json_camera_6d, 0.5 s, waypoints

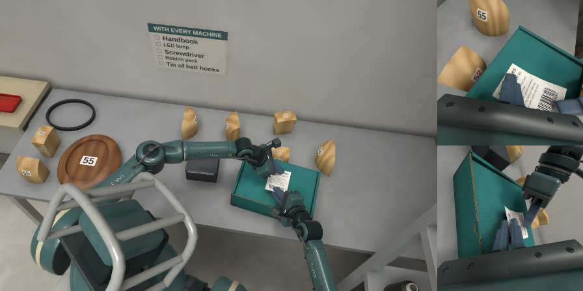R 201 162 1156, -31 -44 84, 16 -90 -41, 6. L 225 93 1221, 69 39 61, 4 82 -57, 0. Base. Camera 1964, 2 -59 -81
{"right": {"position": [0.201, 0.162, 1.156], "rotation": [-0.935, -0.011, -0.355, 0.164, -0.899, -0.406], "gripper": 0.006}, "left": {"position": [0.225, 0.093, 1.221], "rotation": [0.723, -0.421, -0.548, 0.044, 0.820, -0.571], "gripper": 0.000}, "base": [0.000, 0.000, 0.000]}

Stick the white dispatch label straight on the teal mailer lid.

{"right": {"position": [0.208, 0.176, 1.074], "rotation": [-0.933, -0.015, -0.359, 0.169, -0.899, -0.404], "gripper": 0.008}, "left": {"position": [0.217, 0.112, 1.198], "rotation": [0.735, -0.415, -0.536, 0.043, 0.818, -0.574], "gripper": 0.000}, "base": [0.000, 0.000, 0.000]}
